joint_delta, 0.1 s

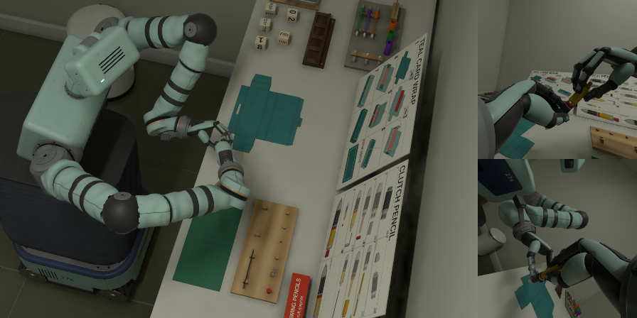R joints 134 60 -117 87 0 76 42, 534 -31 161, -10 60 -79, -42 70 58, 8, tips 14 27 104, 18 47 106, 4 48 105. L joints 141 30 -120 134 83 -144 -106, 528 4 120, 80 -47 -38, -60 -63 -49, 10, tips 12 -27 105, 18 -50 105, 3 -50 105. Torso joints 93. Base. Camera 791 -1051 1777, -11 52 -84, 97 24 2

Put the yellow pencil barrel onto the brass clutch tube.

R560560433631694269667492t501509497i499495498m500497499 L504502502502502500498490t502479492i499512495m500508497 T499 B500500500
